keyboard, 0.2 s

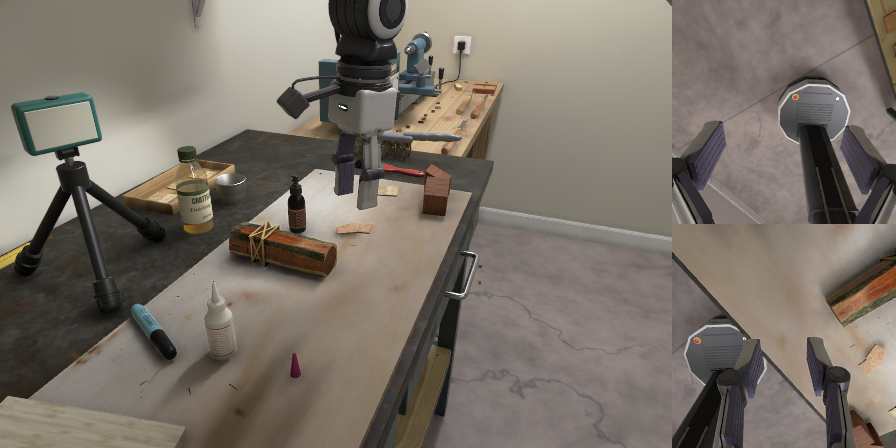R 23 259 580, -6 100 -3, -54 0 84, 40. L 371 106 10, 0 100 0, -54 0 84, 96. Camera 440, 0 47 88, 100 1 0

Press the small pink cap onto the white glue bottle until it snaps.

R> a17 f21 s34 k1 j1
